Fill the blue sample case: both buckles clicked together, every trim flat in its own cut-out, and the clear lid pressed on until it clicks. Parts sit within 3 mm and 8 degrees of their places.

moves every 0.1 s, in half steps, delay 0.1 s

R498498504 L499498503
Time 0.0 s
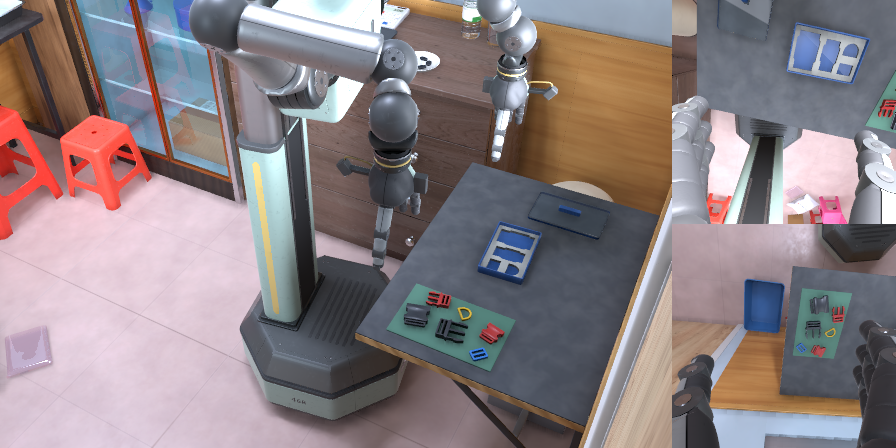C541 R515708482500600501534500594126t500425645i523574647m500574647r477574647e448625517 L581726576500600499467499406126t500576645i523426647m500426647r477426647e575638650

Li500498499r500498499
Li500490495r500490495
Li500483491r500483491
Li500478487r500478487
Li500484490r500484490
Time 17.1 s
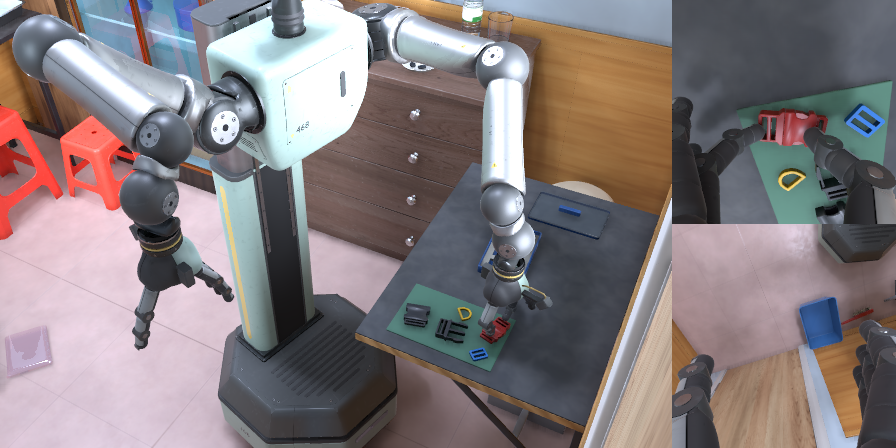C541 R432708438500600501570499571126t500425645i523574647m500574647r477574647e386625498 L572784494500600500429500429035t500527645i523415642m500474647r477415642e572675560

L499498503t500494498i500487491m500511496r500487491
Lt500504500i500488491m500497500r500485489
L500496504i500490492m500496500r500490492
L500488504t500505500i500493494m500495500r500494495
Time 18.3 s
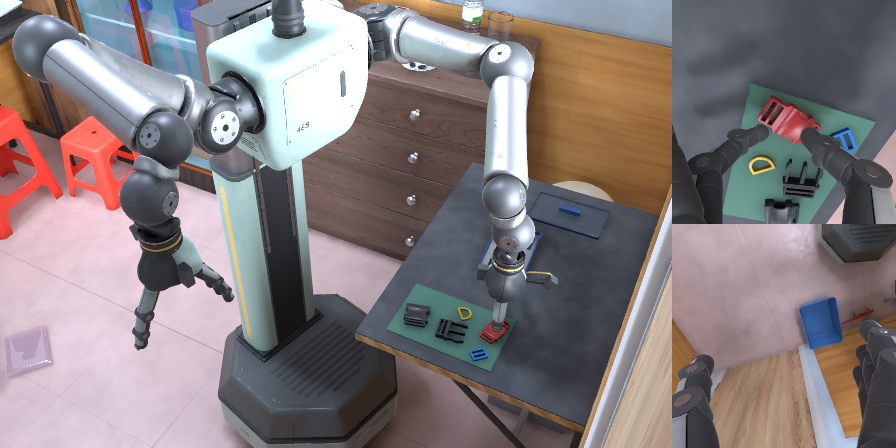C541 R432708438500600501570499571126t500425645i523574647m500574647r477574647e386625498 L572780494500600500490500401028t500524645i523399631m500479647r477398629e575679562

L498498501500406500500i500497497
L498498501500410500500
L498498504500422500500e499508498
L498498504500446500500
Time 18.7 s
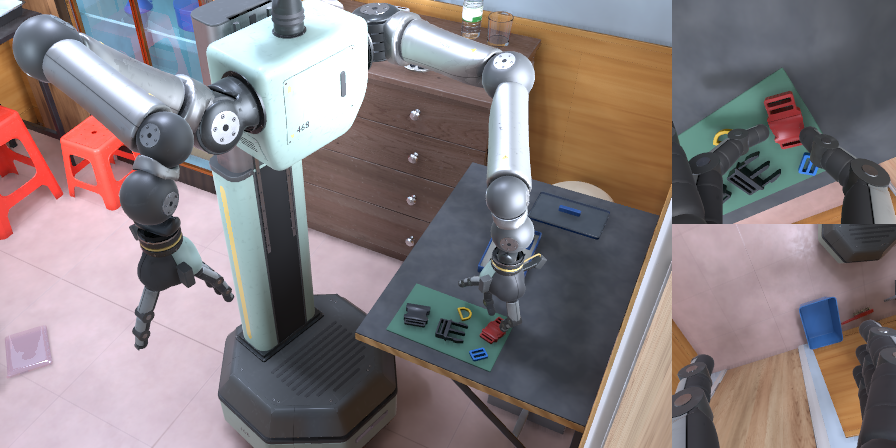C541 R432708438500600501570499571126t500425645i523574647m500574647r477574647e386625498 L571780493500600500555500416027t500523645i523400631m500479647r477398629e576683563

L499496503500470500500e494496494
L499498503500486500500
hold
L499500503
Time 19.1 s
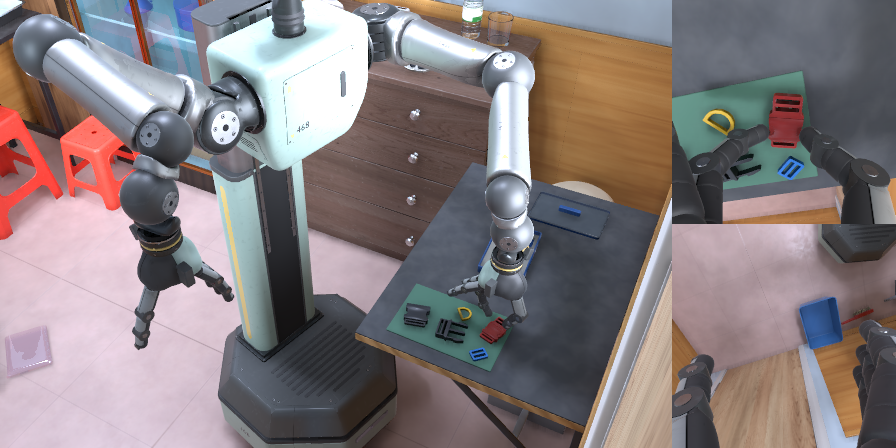C541 R432708438500600501570499571126t500425645i523574647m500574647r477574647e386625498 L571780494500600500571500430027t500523645i523400631m500479647r477398629e576682563

hold
L499500503
L499508503
L499516503
L499520503
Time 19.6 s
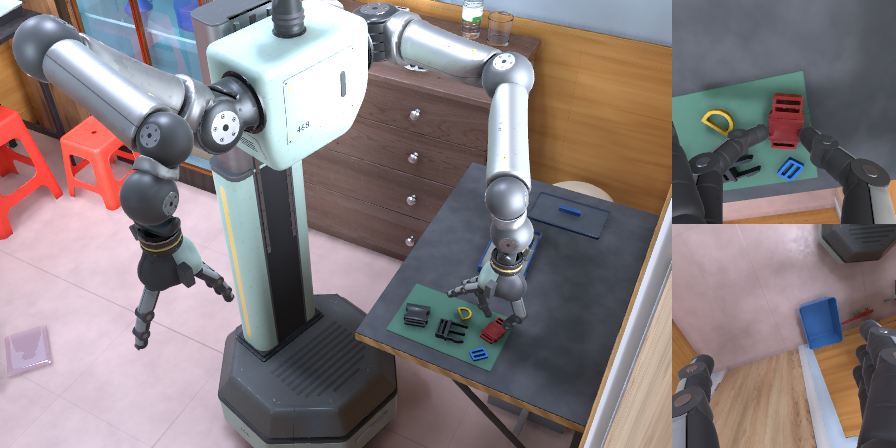C541 R432708438500600501570499571126t500425645i523574647m500574647r477574647e386625498 L571781493500600500571500429027t500523645i523400631m500479647r477398629e575683562

L499518503t500497500i500498498m500503500
L499512503t500494500m500505500
hold
Lt500494500m500505500
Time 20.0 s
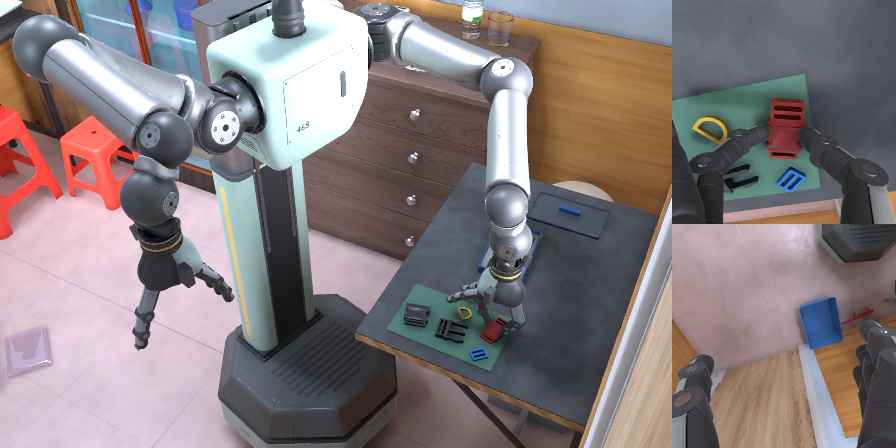C541 R432708438500600501570499571126t500425645i523574647m500574647r477574647e386625498 L571784493500600500571500429024t500521645i523400632m500480647r477398629e575685562

Lt500494500m500506500
Lt500494500m500506500
Lt500497499m500504499
Lt500493497i500499499m500511496r500503503
L499500503t500489495i500502502m500518493r500506505
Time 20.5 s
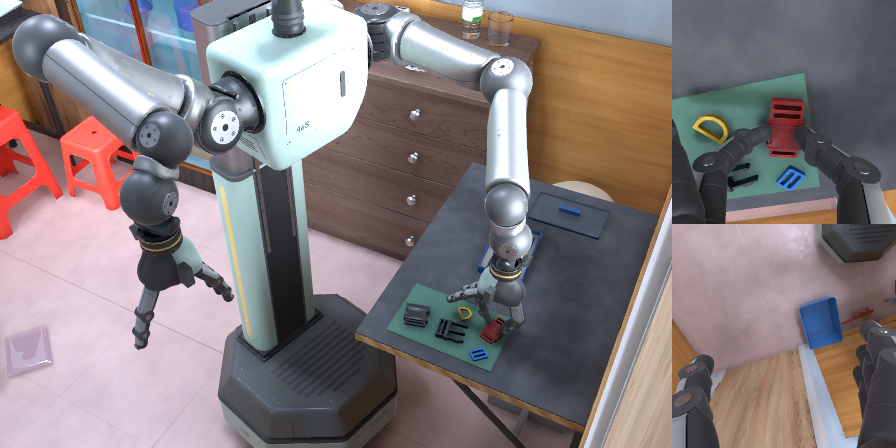C541 R432708438500600501570499571126t500425645i523574647m500574647r477574647e386625498 L571784493500600500571500429019t500518646i523401632m500482648r477398629e575685562

L499490503t500487495i500505504m500519492
L500476504i500507505r500506505
L501460509500496500500t500487495i500507505r500506505
L504458521500482500500i500506504r500507505e512466516
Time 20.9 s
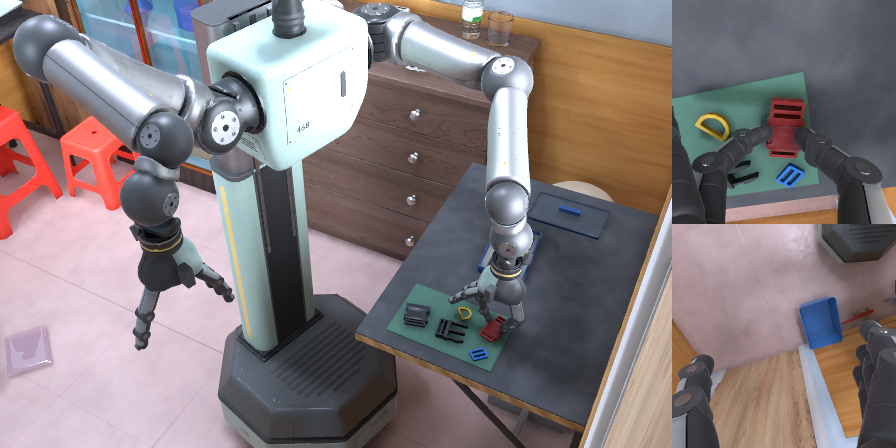C541 R432708438500600501570499571126t500425645i523574647m500574647r477574647e386625498 L571781493500600500571500430019t500518646i523407637m500482647r477404634e576682563

L512470542501458502500i500507504e523470528
L519488566503436501500i500506504r500505503e535478544
L525498588506416501500i500506503r500506504e551496565
L529498598505404504500i500505503r500507504e553494575
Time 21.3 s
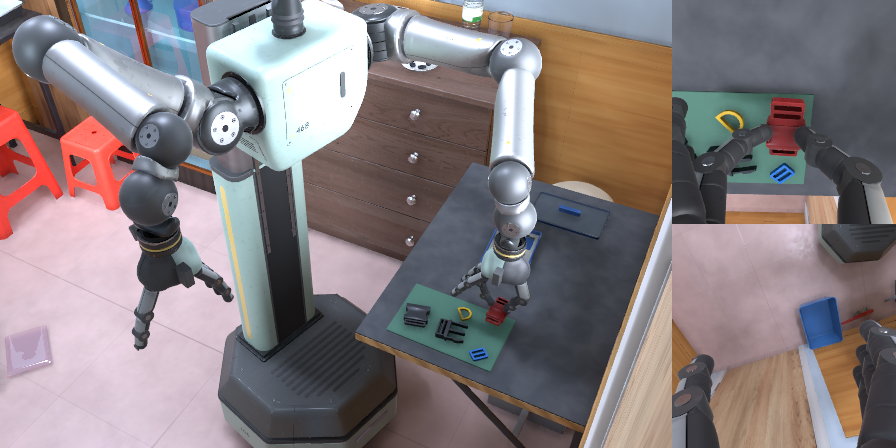C541 R432708438500600501570499571126t500425645i523574647m500574647r477574647e386625498 L574776504500600501591501460019t500518646i523414641m500482647r477411639e584677573

L531500604505400504500e552496585
L531498604505398504500i500503502r500503501e546488591
L530500602503398505500i500502501r500502501e543496601
L528498600502400506500i500501500r500503501e539510610
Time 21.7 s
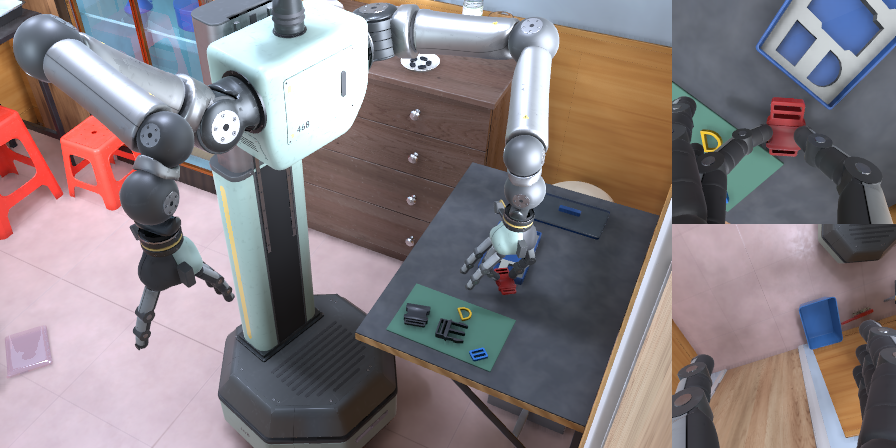C541 R432708438500600501570499571126t500425645i523574647m500574647r477574647e386625498 L581776526495600502594504533019t500518646i523418644m500482647r477417643e595675594

L528498596502402506500e533520612
L525504584500416504500e523522599
L517514560500440504500i500502501r500503501e511518566
L509518537501464502500e507516541
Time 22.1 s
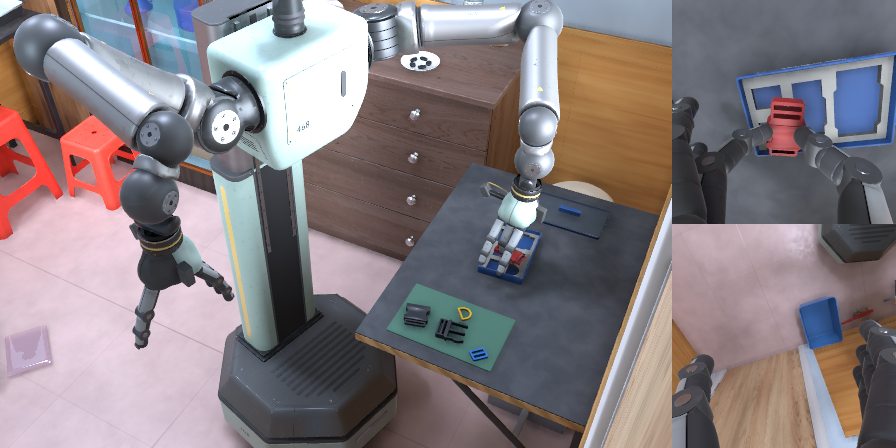C541 R432708439500600501570499571126t500425645i523574647m500574647r477574647e386625498 L586777545491600497553507585019t500518646i523419644m500482647r477420644e600679616

L502510515501484502500
hold
hold
hold
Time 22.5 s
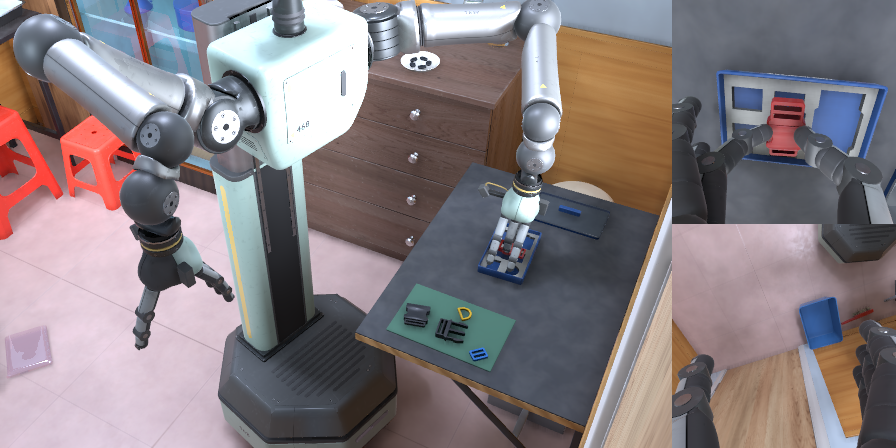C541 R432708438500600501570499571126t500425645i523574647m500574647r477574647e386625498 L587779548490599497543507590019t500518646i523421645m500482647r477422645e601681618

hold
hold
L500500500
L500500500499500498500
hold
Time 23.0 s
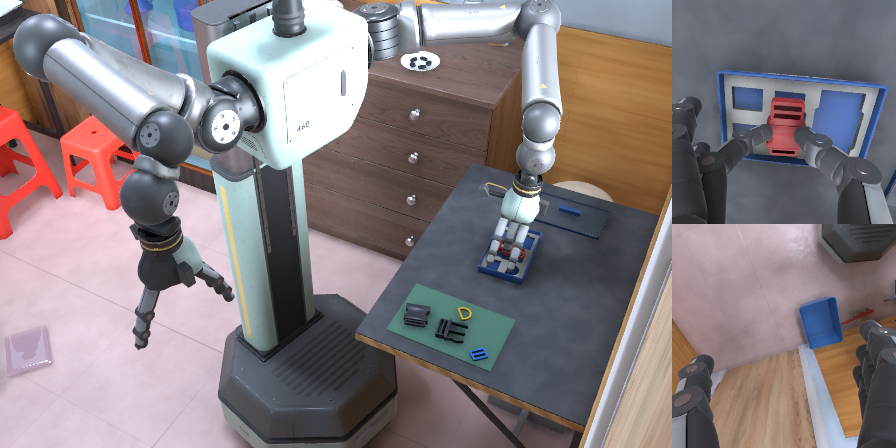C541 R432708438500600501570500571126t500425645i523574647m500574647r477574647e386625498 L587779547490599497543507590019t500518646i523421645m500482647r477422645e601681618

hold
L498508504
L497518507
L499516506
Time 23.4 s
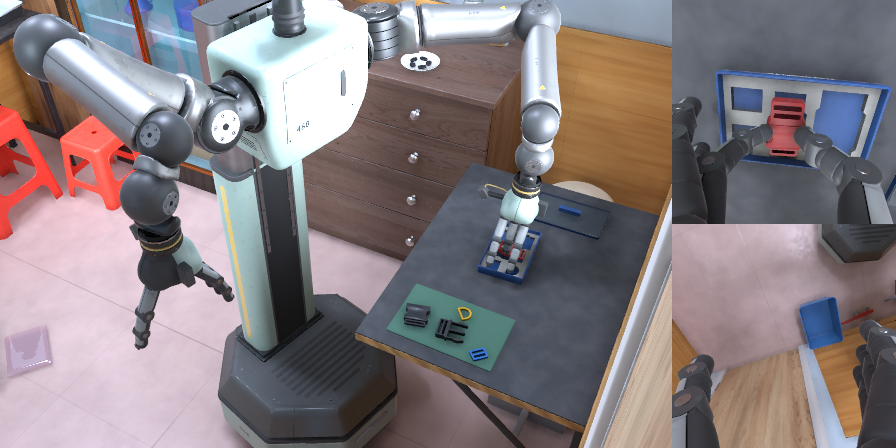C541 R432708438500600501570499571126t500425645i523574647m500574647r477574647e386625498 L587781548490599496543507590019t500518646i523421645m500482647r477422645e601682618

L500508504
L503504501
hold
L500500500498500497500
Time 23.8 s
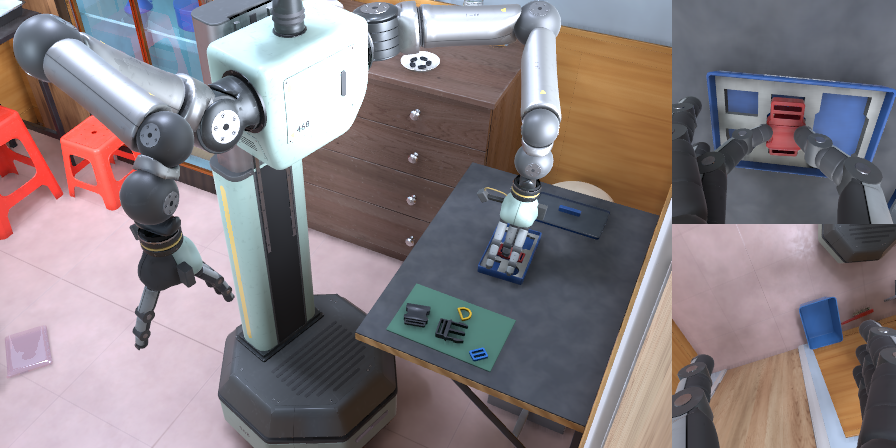C541 R432708438500600501570500571126t500425645i523574647m500574647r477574647e386625498 L587783548491599496543507590019t500518646i523421645m500482647r477422645e601683618

L498502501496500493500
L498504504496500490500
L496504505497500492500
L498502504498500497500
